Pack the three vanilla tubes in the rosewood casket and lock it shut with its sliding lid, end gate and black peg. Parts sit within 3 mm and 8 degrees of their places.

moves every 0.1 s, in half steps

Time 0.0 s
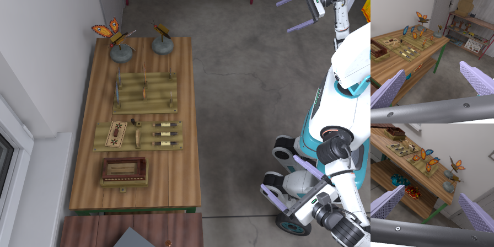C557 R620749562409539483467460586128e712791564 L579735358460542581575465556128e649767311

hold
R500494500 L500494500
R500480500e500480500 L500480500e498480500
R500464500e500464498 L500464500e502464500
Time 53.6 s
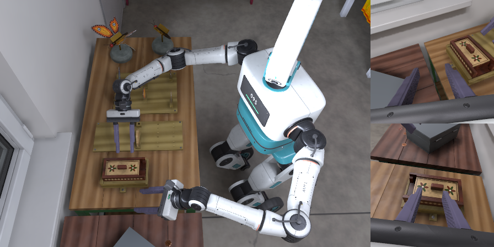C557 R443795410501566425400500499039e496764512 L461786353421559518522500598060e587748319

R532502602488498499500
R530504600488498499500
R527508588488498499500
R522514570492498499500
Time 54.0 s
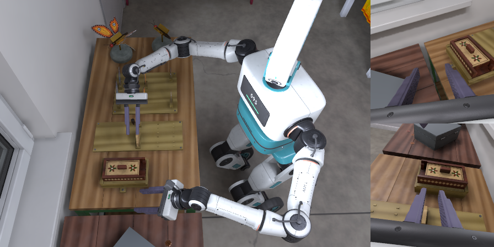C557 R450796431501559419400499498029e504770535 L461786353421559518522500598060e587748319

R513522541496498498500
R505524516498500498500
R500516504
hold
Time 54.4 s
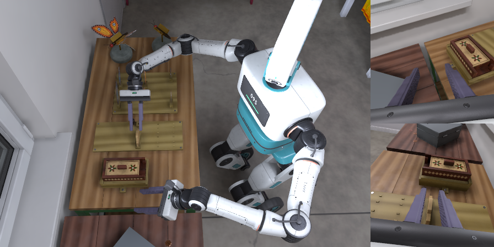C557 R451800437502558418400500498029e507772540 L461786352421559518522500598060e587748319

hold
hold
R500514498
R500530500500498500500
R500540500
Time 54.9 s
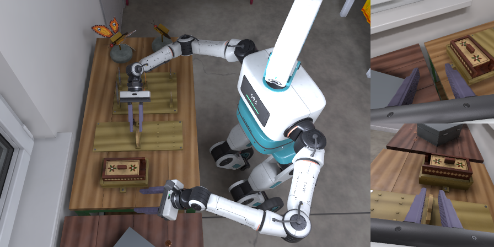C557 R451803437502558418400500498029e507773540 L461786353421559518522500598060e587748319

R500542500
R500536500
R500526502500500500471
R500512500
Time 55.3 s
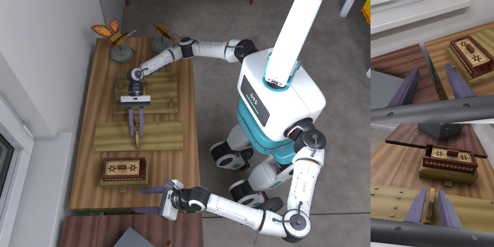C557 R451811437503557418400500497029e508776539 L461786353421559518522500598060e587748319

hold
R500502500
hold
hold
R500498500
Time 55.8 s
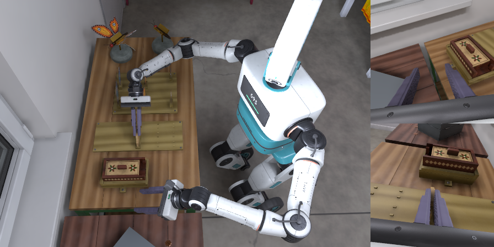C557 R451811437503557418400500497008e508776539 L461786353421559518522500598060e587748319

R500488500
R500470500
R500442500
R500420498
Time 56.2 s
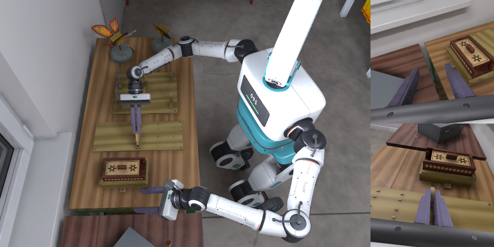C557 R451805437502557418400500497008e508774539 L461786353421559518522500598060e587748319

R503414484500500498500
R504422466
R506448438498500494500
R509472416499500490500
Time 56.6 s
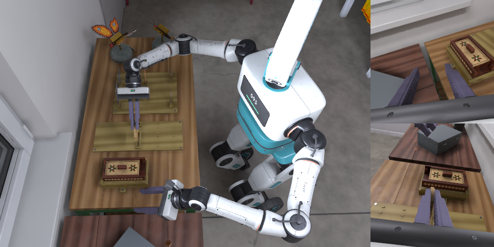C557 R452789429504557418400503497008e503768534 L461786353421559518522500598060e587748319

R510490404501500490500
R510496402501502490500
R510500402499502490500
R510502406499500490500
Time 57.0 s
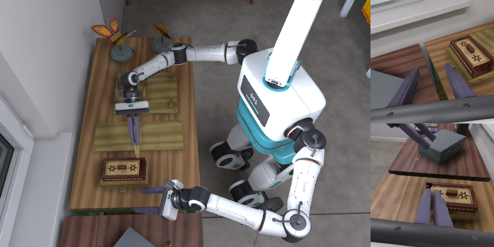C557 R455787408509557418401511497008e498767518 L461786353421559518522500598060e587748319

R507508420501500492500
R506514440500502494500
R504518466
R501518486
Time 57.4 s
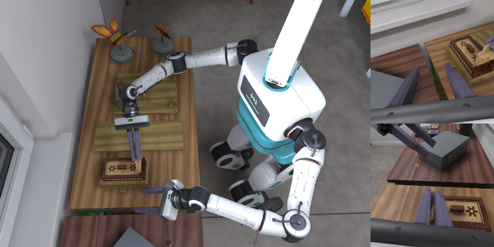C557 R456790395511557418401516498008e496767506 L461786352421559518522500598060e587748319

R500512498
hold
hold
R500500500
R500502500
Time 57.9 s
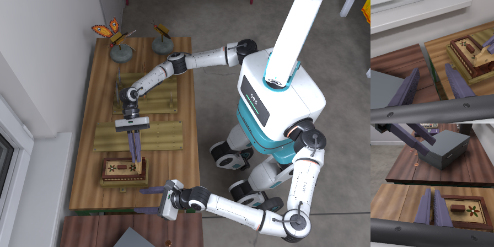C557 R456792395511557418401516498008e497768506 L461786353421559518522500598060e587748319

R500508500
R498514500
R498520500
R500520500500500502500
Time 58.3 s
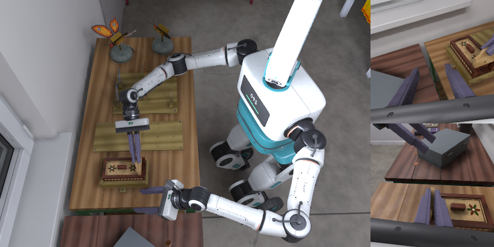C557 R456794395511556418401516498008e497769506 L461786353421559518522500598060e587748319

R502518500
R502516500500500506500
R504516500499500514500
R508516501501500520500
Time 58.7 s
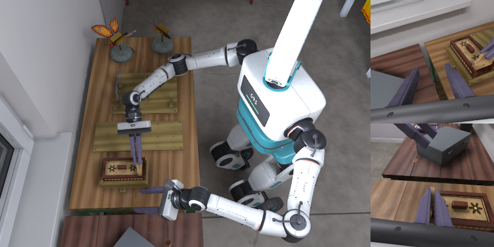C557 R457798394508557418401510498008e498772508 L461786353421559518522500598060e587748319

R508514501501500518500
R506514500499500514500
R504518500
R502520500
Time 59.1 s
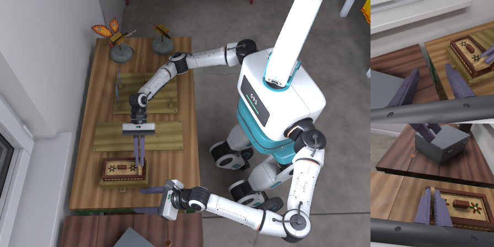C557 R458802395501557418400499498008e499774512 L461786353421559518522500598060e587748319

R500514500
hold
hold
R502502500500500500511
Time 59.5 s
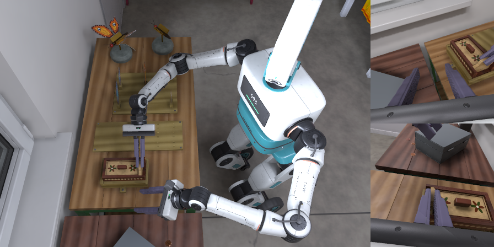C557 R458803395502557418400500498008e499774512 L461786353421559518522500598060e587748319

hold
hold
hold
hold
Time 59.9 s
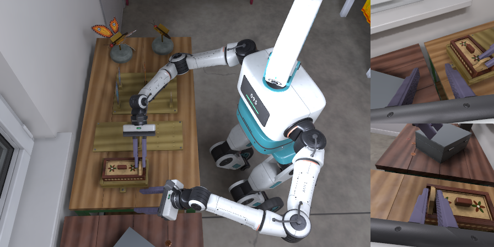C557 R458804395502557418400500498019e499775512 L461786353421559518522500598060e587748319

R498498500
R498490500
R500476500
R500460502500502500500
R498446506500504500500
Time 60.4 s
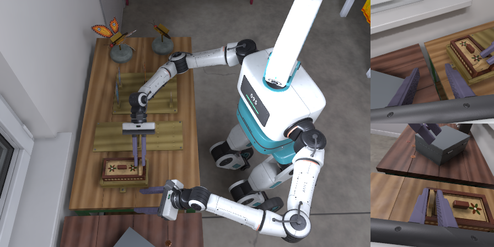C557 R458799395501557418400500499019e498772512 L461786353421559518522500598060e587748319

R494450524502516500500
R489470547502534500500e504472566
R484490567500548500517
R483500579500556498500
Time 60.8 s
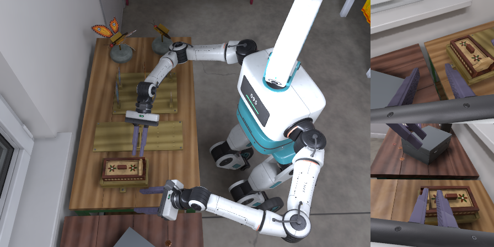C557 R456792404482558420402499521019e499767525 L461786353421559518522500598060e587748319

R483502583500560496500
R481500585500564498500
R480502587500564498500
R478500587500564498500
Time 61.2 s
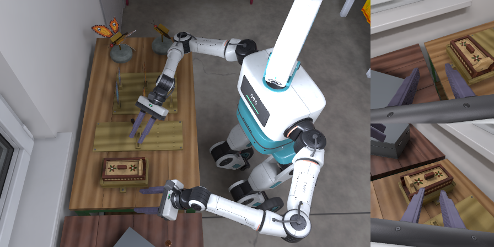C557 R452792423449558437422500563036e504766537 L461786353421559518522500598060e587748319

R476500587500564498500
R476502589502566498500
R476502589502566498500
R478502587502566498500
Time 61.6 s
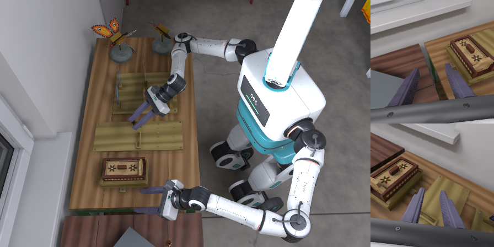C557 R447792442426559467460501591036e504768537 L461786353421559518522500598060e587748319

R481510585502562498500
R483524579502558498500e490506473
R486542563502548498500e489496479
R490556537502530498500e495502486
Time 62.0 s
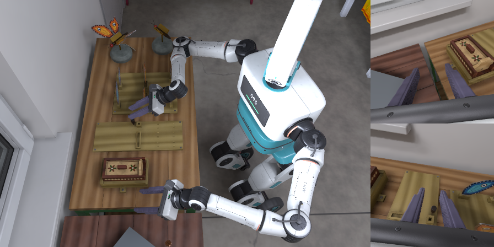C557 R444797458420560500500500600036e502769532 L461786353421559518522500598060e587748319

R495556518500514500500e502512496
R500542506500504500500e504512500
R500524502e504510500
hold
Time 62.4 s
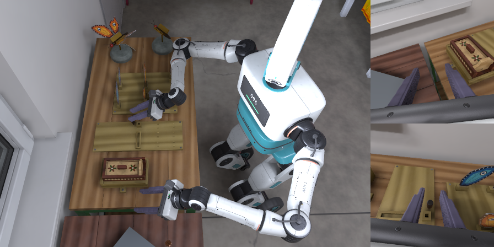C557 R443806461420560505507500600036e503771532 L461786353421559518522500598060e587748319

hold
hold
R502514498
R500528500
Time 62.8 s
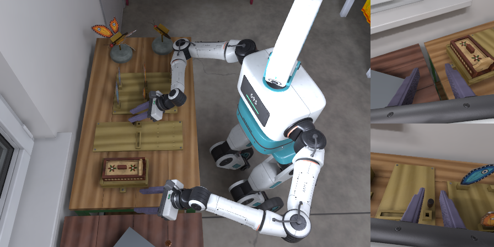C557 R443808460420560505506500600036e503772532 L461786353421559518522500598060e587748319

R500538500
R500538500
R500534500
R500524500500500500464
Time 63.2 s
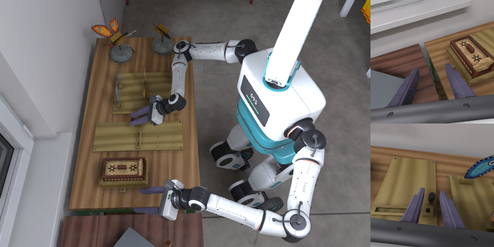C557 R443816460420560505506500600036e505775532 L461786353421559518522500598060e587748319

R500512500
hold
hold
hold
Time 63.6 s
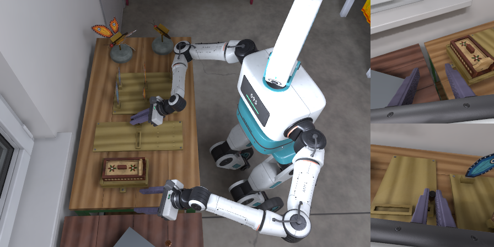C557 R443817460420560505506500600015e505776532 L461786353421559518522500598060e587748319

R500500500
R500498500
R500484500
R500464500e492480499
R502444500e488470499
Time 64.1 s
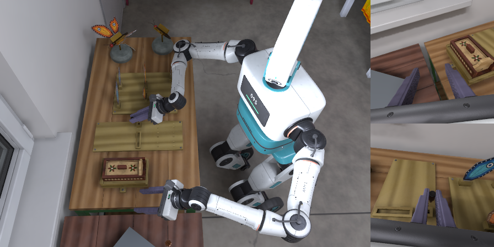C557 R443811460420560505506500600015e504774532 L461786353421559518522500598060e587748319

R502432498502498498500
R504444494508494499500
R509468487514488499500
R518486471528476496500e485474481
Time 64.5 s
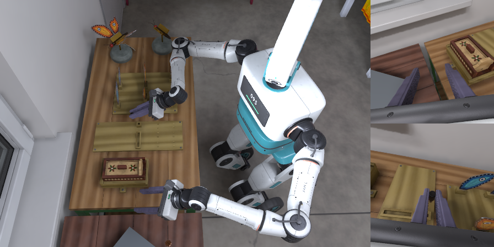C557 R445801458421561504499492600015e502768531 L461786353421559518522500598060e587748319

R529496460543464493500e480460471
R535498450553454491500e478460461
R540500444559448490500e477450452
R540500444561446490500e479444449
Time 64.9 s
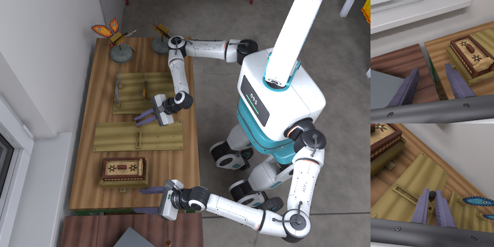C557 R451801449423564502469459586015e497759522 L461786353421559518522500598060e587748319

R538500444561446490500e483452445
R538502444561444490500e488460441
R536502444559444492500
R534500442559444492500
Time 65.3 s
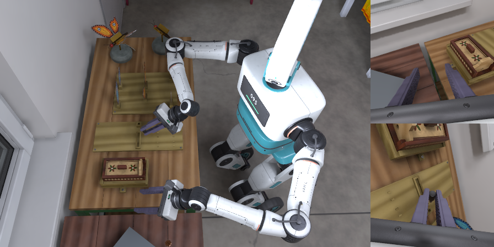C557 R459801437426568501439432540015e494750509 L461786353421559518522500598060e587748319

R534502442559442490500
R530504444557442492500
R526506444555440491500
R524508443555438491500
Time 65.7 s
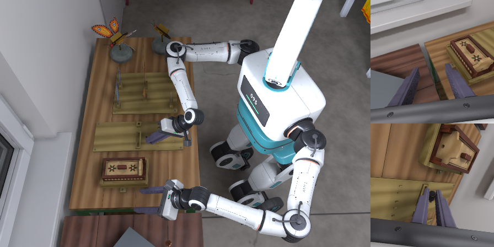C557 R467802423431572500431434472015e495743496 L461786353421559518522500598060e587748319

R522508443555438493500
R520508443553438493500
R518508443553438493500
R518510443553436493500
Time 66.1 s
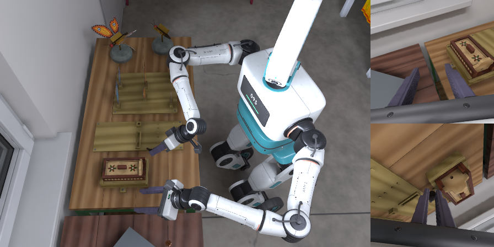C557 R471804410435576499454459422015e497738484 L461786353421559518522500598060e587748319

R518510443551436493500
R515510447549440493500
R513510453542446495500
R508508464532458496500
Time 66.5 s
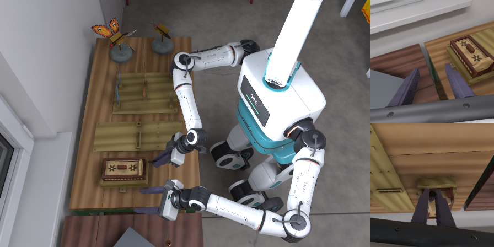C557 R474806399439579499491491401015e501735473 L461786352421559518522500598060e587748319

R504508474522470497500
R489522485512482499500
R478538495506492500500
R474536498
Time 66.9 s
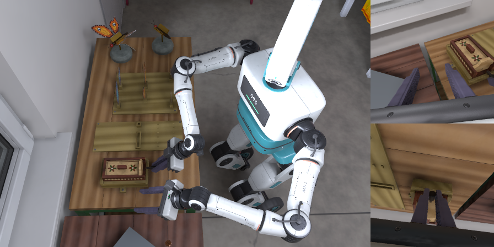C557 R472811397439580499502500400015e503737469 L461786353421559518522500598060e587748319

R482524499
R492512499
R496504500
hold
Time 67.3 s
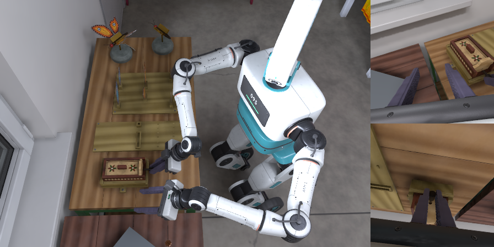C557 R469814396439579499502500400015e503740469 L461786353421559518522500598060e587748319

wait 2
R498500500500500498500
R494500502500498496500
R490500501
R490500501
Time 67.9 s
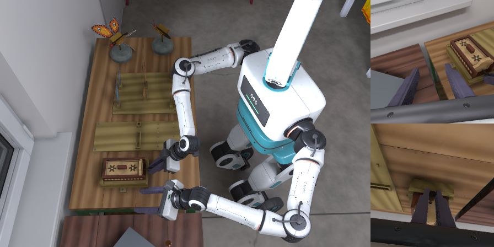C557 R468814397441580498503500400015e502740470 L461786353421559518522500598060e587748319

R490500499
R490500499
R490500499
R488500501
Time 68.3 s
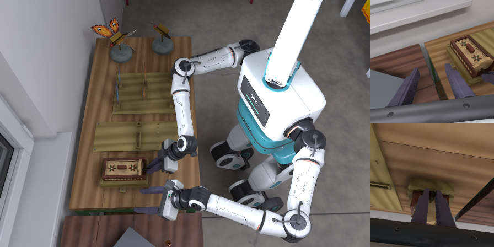C557 R466814396441581498503500400015e502740470 L461786353421559518522500598060e587748319

R486500501
R484500501
R482500501
R480500501
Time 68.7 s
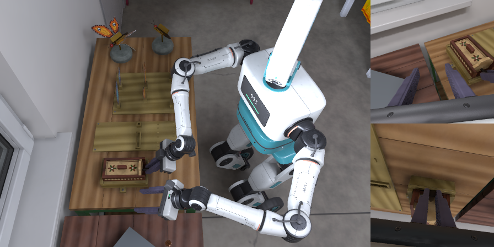C557 R465814396441581498503500400015e502740470 L462786353421559518522500598060e587748319

R478500501
R480500501
R480500501
R482500501
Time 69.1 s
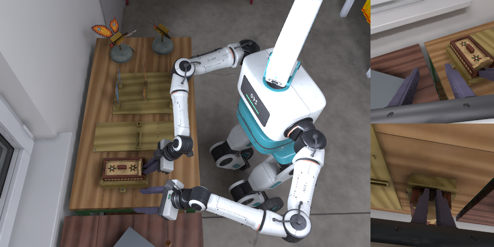C557 R463814396441581498503500400015e502740470 L462786353421559518522500598060e587748319

hold
hold
R490500501
R492500501
R494500502
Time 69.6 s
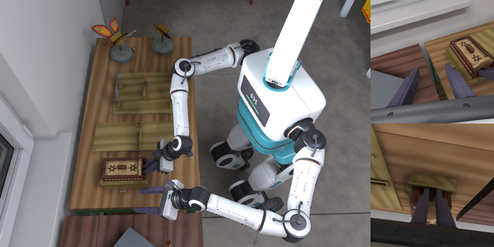C557 R462814396441581498503500400015e502741470 L462786353421559518522500598060e587748319

R496500502500500502514
R498500502
hold
hold
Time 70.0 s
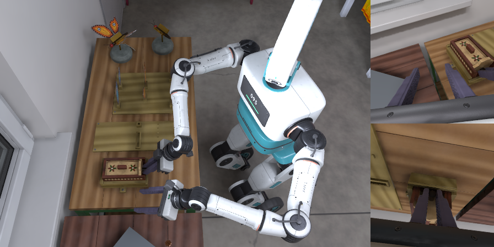C557 R462814397441580498503500400028e502740470 L461786353421559518522500598060e586748319

hold
hold
R502498498
R510492499
R522484499
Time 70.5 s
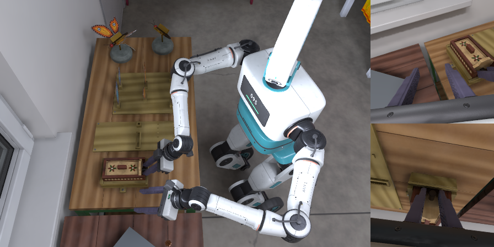C557 R463814396441580498503500400029e502740470 L461786353421559518522500598060e587748319

R542470501
R560456502
R570446502
R572446503
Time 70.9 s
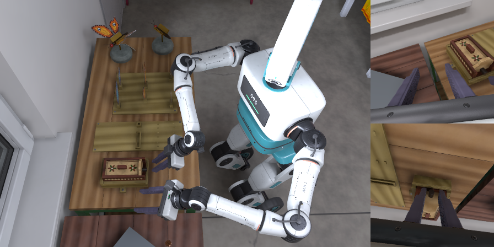C557 R474805397440580498503500400029e503734471 L461786353421559518522500598060e587748319

R564452500
R552460501500500498540
R536472500500500498540
R520484499500502500540
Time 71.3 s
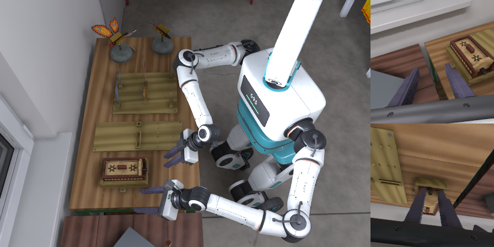C557 R486796397441581498503500400029e505728470 L461786353421559518522500598060e587748319

R510494501502500500540
R504498500502500500522
R500500500
hold
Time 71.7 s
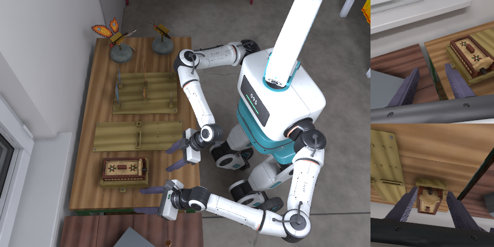C557 R487795397441580499503500400069e505727469 L461786353421559518522500598060e587748319

hold
hold
hold
hold
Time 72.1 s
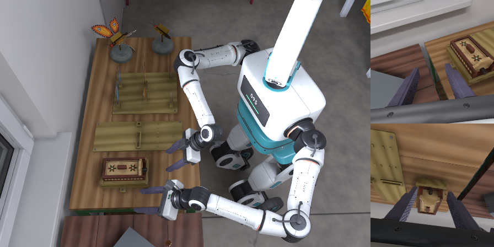C557 R487795397441580499503500400070e505727469 L461786353421559518522500598060e587748319

hold
hold
hold
hold
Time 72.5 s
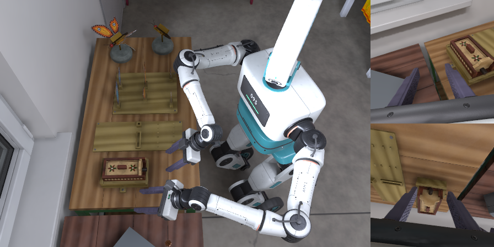C557 R487795397441580499503500400070e505727469 L461786353421559518522500598060e587748319

done
